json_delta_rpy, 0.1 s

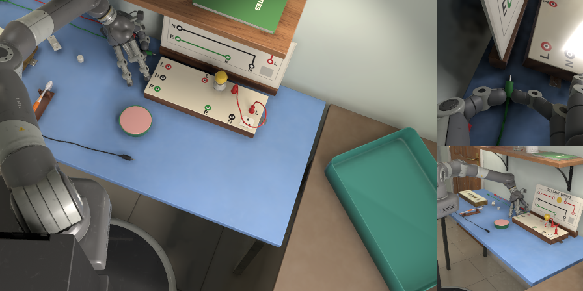R 712 -144 8, -14 -62 -77, -99 9 10, 7, tips 0 -19 157, 30 113 167, 0 12 160, -30 124 158. Base. Camera -256 -244 1410, 42 -9 -90, 1 -99 11

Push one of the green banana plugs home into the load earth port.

{"arm": {"grip": 0.00, "thumb": {"thumb_x": 0.0, "thumb_y": 1.2, "thumb_z": -0.1}, "index": {"index_x": 0.0, "index_y": 2.2, "index_z": -1.9}, "ring": {"ring_x": 0.0, "ring_y": 4.9, "ring_z": -4.1}}}
